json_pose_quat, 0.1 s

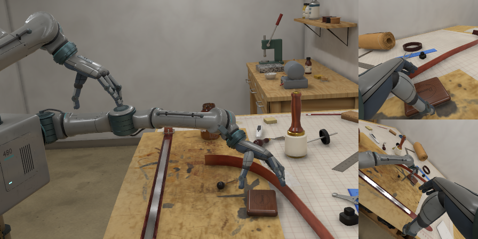R 433 0 344, 0 0 -100, 93 36 0, 93, tips 15 -10 122, 21 103 119, 4 105 123, -13 105 119, -28 101 98. L 827 167 70, 16 -48 -86, -98 -21 -6, 93, tips 16 11 123, 21 -104 119, 4 -106 123, -12 -107 119, -28 -102 98. Camera 996 -878 581, -35 89 -28, 94 34 -8
{"right": {"position": [0.433, 0.000, 0.344], "rotation": [0.000, -0.565, -0.825, 0.000], "gripper": 0.093, "thumb": [0.015, -0.010, 0.122], "index": [0.021, 0.103, 0.119], "middle": [0.004, 0.105, 0.123], "ring": [-0.013, 0.105, 0.119], "little": [-0.028, 0.101, 0.098]}, "left": {"position": [0.827, 0.167, 0.070], "rotation": [0.143, 0.747, -0.610, 0.223], "gripper": 0.093, "thumb": [0.016, 0.011, 0.123], "index": [0.021, -0.104, 0.119], "middle": [0.004, -0.106, 0.123], "ring": [-0.012, -0.107, 0.119], "little": [-0.028, -0.102, 0.098]}}

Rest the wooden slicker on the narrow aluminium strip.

{"left": {"position": [0.827, 0.167, 0.064], "thumb": [0.015, 0.010, 0.122], "middle": [0.004, -0.105, 0.123], "ring": [-0.012, -0.106, 0.119], "little": [-0.029, -0.101, 0.099]}}
